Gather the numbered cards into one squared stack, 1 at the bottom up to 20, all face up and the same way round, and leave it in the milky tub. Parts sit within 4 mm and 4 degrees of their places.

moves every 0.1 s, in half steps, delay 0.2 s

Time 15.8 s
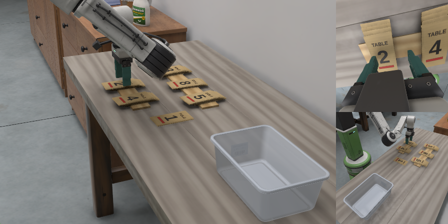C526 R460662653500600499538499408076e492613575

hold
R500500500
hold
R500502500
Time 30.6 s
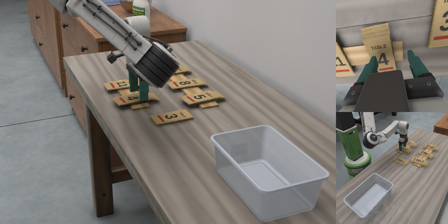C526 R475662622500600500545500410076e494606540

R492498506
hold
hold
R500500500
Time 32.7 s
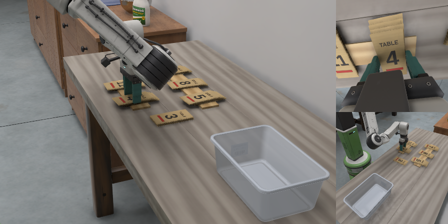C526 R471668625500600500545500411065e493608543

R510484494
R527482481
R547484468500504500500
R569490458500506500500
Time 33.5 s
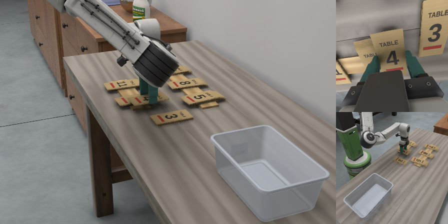C526 R487664615500600500541500409065e494601531

R524500485500502500500e498490486
R510500494
hold
hold
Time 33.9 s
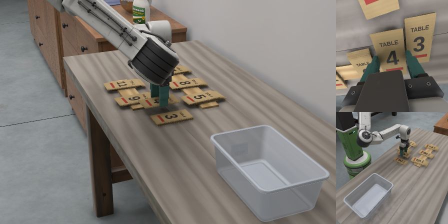C526 R495664610500600500540500408065e493597525

R511500482
R525500461
R538504439
R544510428
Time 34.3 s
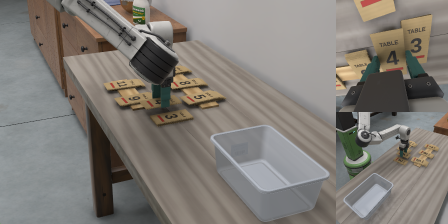C526 R497664607500600500540500408065e492595522

R532516445
R517520471
R508520490
R502514496500500500510
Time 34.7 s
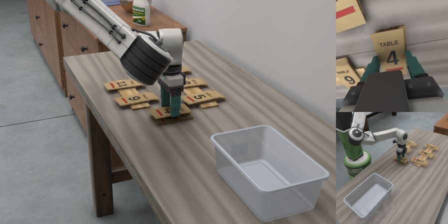C526 R504667596500600500540500408065e488593513

R500508500
hold
hold
hold
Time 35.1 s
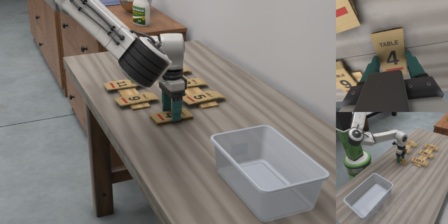C526 R505669595500600500540500408065e487593513

hold
hold
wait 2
R502488504e510488502
R506476510500498500500
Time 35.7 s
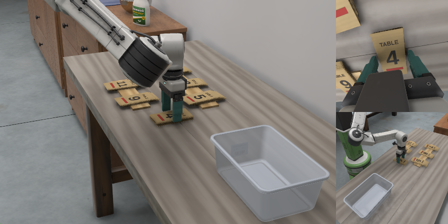C526 R505669595500600500540500408075e487593513

R521470527
R536472547500496500500
R552480566500494500500
R561490580500492500500
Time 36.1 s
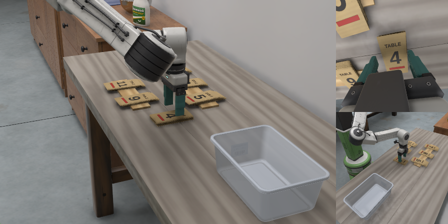C526 R509664601500600500541500409075e493591518

R565496586500492500500e551492590
R565498584500494500500e545488588
R557498572500494498500
R544500558
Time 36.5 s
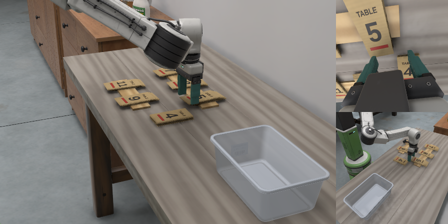C526 R522663618499600500546500411075e503589536

R529500537
R517498521502498500500
R506498510
hold
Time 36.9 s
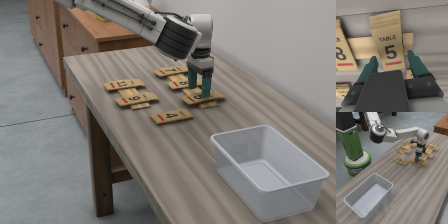C526 R529663628500600500548500412075e506588546

hold
hold
R502512498
R502522498
R500522500
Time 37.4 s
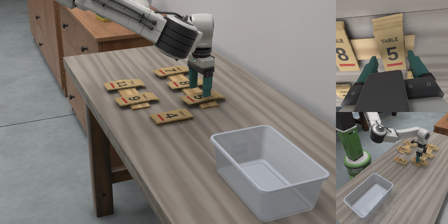C526 R529662628500600500548500413075e506588547

R500516500500500500497
R500510500
hold
R498500500
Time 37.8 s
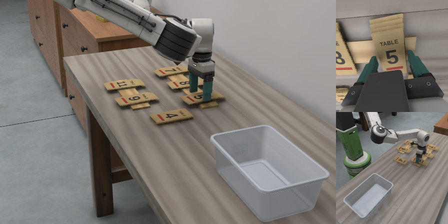C526 R530667628500600500548500412075e505591547

R498500500500500500497
hold
R500500500500500500497
hold
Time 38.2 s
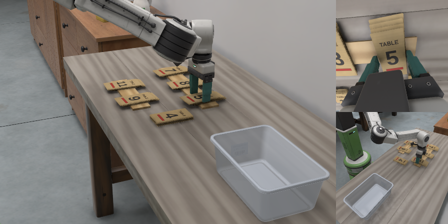C526 R529667628500600500548500412069e505591547

R500500500500500500497
hold
hold
R496492496
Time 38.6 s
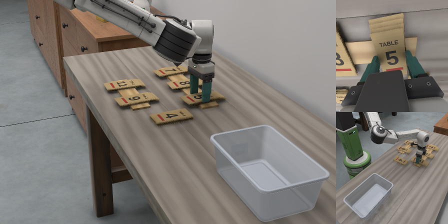C526 R529668628500600500548500412065e505591547

R488486492e502490488
R471484485500502500500e497492476
R451488478500504500500e491502466
R433492468500506500500e480512455
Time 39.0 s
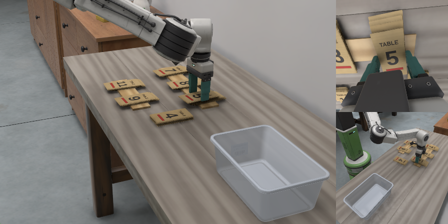C526 R528666627500600500548500412065e505590546

R421496461500506500500e474516449
R414498457500508500500e470516447
R415500459500508500500e470518451
R427500465500506500500
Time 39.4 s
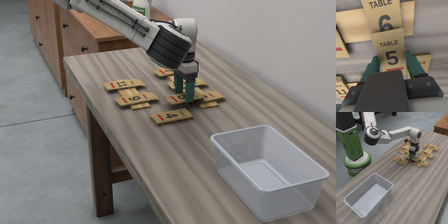C526 R513664620500600500544500410065e502592537

R443500472498504502500
R463498481
R478500489500502500500
hold
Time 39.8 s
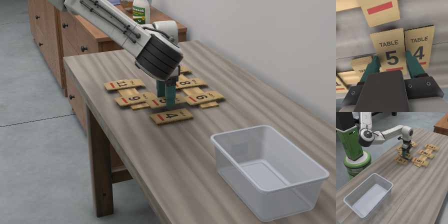C526 R498664612500600500541500409065e495596527

hold
hold
hold
R507498482
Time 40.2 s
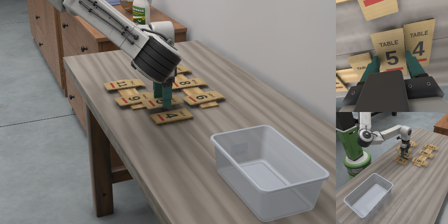C526 R497664611500600500540500408065e495596526

R519500459
R528502437
R532504429e476470441
R526510441
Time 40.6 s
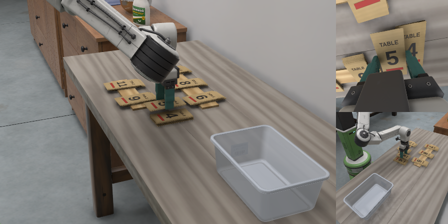C526 R501665604500600500540500408065e492594519

R517516465
R506516486
R502510496500500500511
R500506500
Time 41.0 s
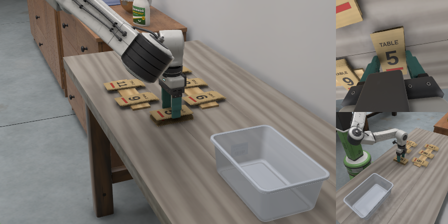C526 R504667595500600500540500408065e489591513

R500504500
hold
hold
hold
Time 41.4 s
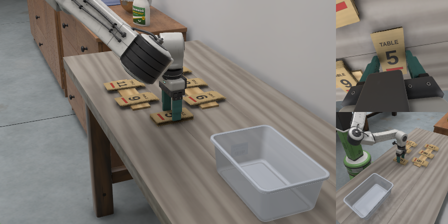C526 R505668595500600500540500408071e488591513

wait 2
R504488506
R510478514500498500500
R525476531500496500500
R540480549498496500500
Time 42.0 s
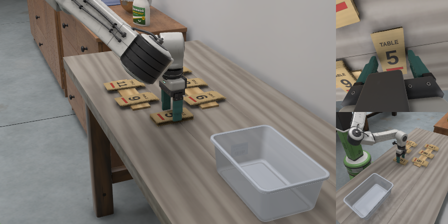C526 R505668596500600500540500408076e489591513

R554486568498494500500e550490568
R565492582500494500500e553490582
R571496588502494500500e549492590
R569498586500494500500
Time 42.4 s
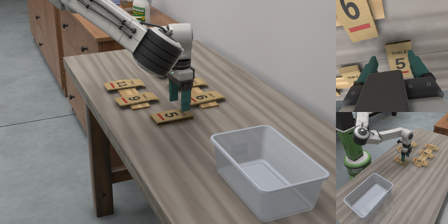C526 R514663608500600499544500410076e499589528

R559498572500494498500
R546500558500494498500
R529500537
R517500521
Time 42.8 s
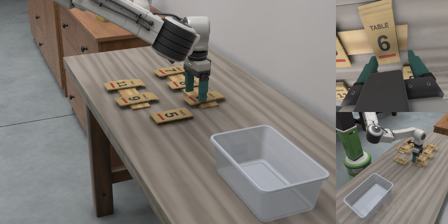C526 R527663623500600499547500412076e505588542

R508498510
R502498504502500500500
hold
hold
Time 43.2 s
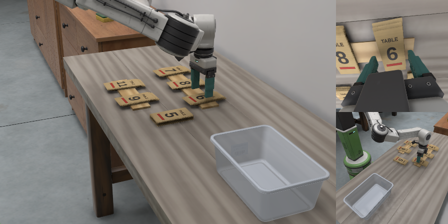C526 R531663629500600499548499412076e507588549

R500512498500502500500
R500524496500504500500
R500524496e498506502
R500516498500502500497
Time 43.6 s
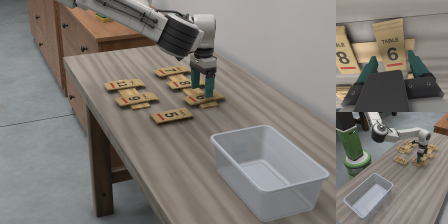C526 R531664629500600500548500412076e507588548

R500508500
R500504500
hold
R500500500500500500497
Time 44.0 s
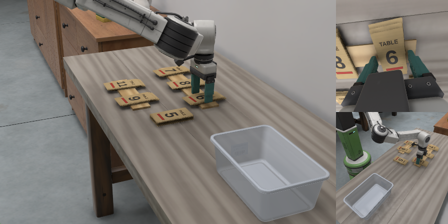C526 R531668629500600500546500411076e506590549

hold
R500500500500500500497
hold
R500498500500500500497
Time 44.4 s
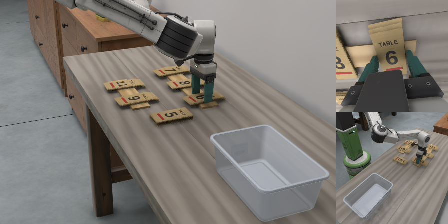C526 R531668629500600500546500411068e506590549

hold
R498498500500500498497
hold
hold
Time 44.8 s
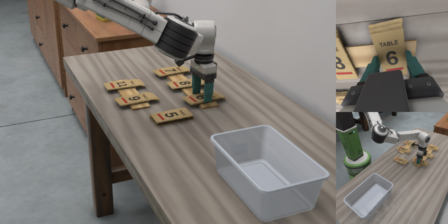C526 R531668629500600500546500411066e506590549

R496492496
R488486494
R471482485
R451484476500502502500
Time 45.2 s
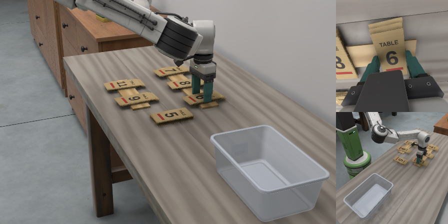C526 R531668628501600500546500411065e506590548

R431490464500504502500e482508453
R415496459500506500500e476512447
R408500455500506500500e472514445
R410500457500506500500
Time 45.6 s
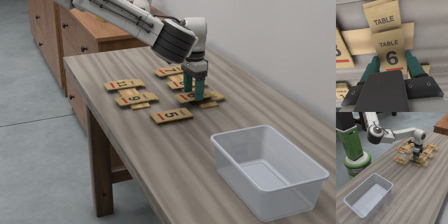C526 R519664622500600500544500410065e502591537

R423500465
R439500472498504502500
R459500479
R478500489500502500500
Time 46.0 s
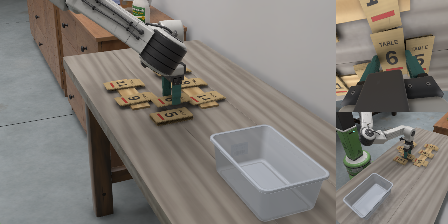C526 R503664614501600500541500409065e498594529

R490500494
hold
hold
hold
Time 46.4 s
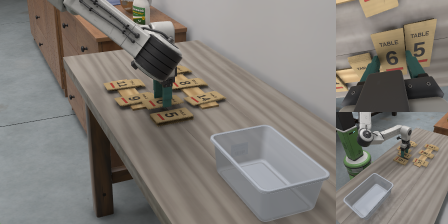C526 R497665611500600500540500408065e495595526

R507498482
R519500461
R528502439e484472449
R532504429
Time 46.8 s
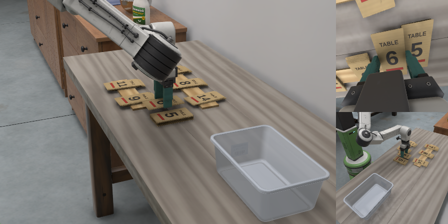C526 R499664607500600500540500408065e494594523

R526506441
R515510463
R505512484
R502510496500500500511
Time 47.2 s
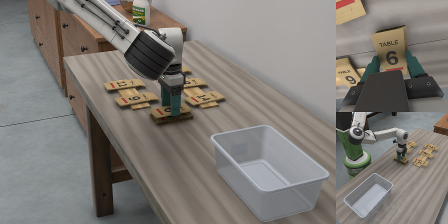C526 R504666596500600500540500408065e491590514

R500508502
hold
R500502500
hold
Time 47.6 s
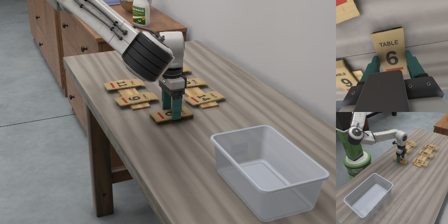C526 R504668595500600500540500408065e489590513

hold
R500498500
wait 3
R500490506
R501480516
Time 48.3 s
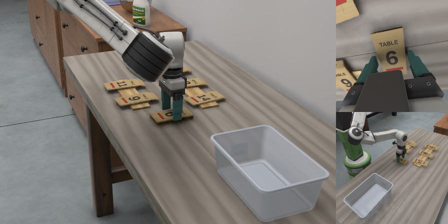C526 R505668595500600500540500408076e489590513

R499478540
R498482562500498500500
R501488586e543510577
R501492600500498500500e545512594
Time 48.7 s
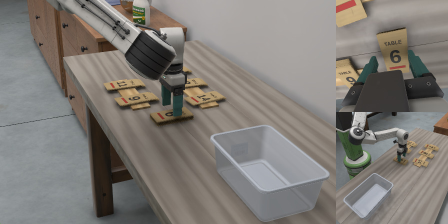C526 R504664601500600500540500408076e494591519

R500498606e542514605
R500500606500498500500
R500500606500496500500
R500500606
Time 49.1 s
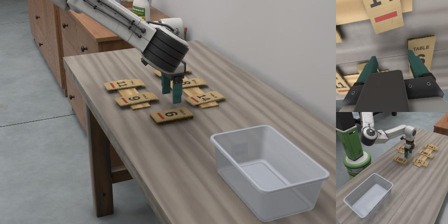C526 R504663622500600500541500409076e502593540

R500500608500498500500e516504606
R500498608e512496606
R500498606502496500500e506494604
R502498606e500492602
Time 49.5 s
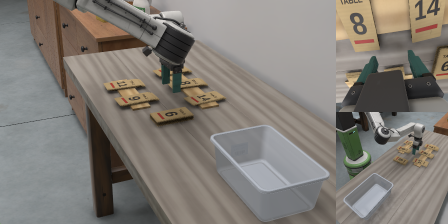C526 R504663645500600499543499410076e505594563

R502500606e494490604
R502500606500498498500e488488606
R502498606e480486607
R500498604502496500500e474482605
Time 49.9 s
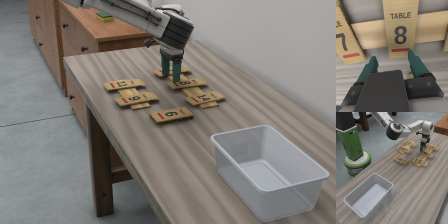C526 R504663668499600499545500411076e504592586

R499498590e473480589
R500500570
R502498546
R501498526
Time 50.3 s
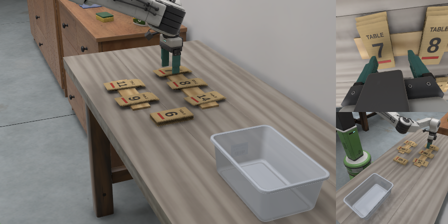C526 R504663687499600499547500411076e499589602

R500500510
hold
R500500500
hold
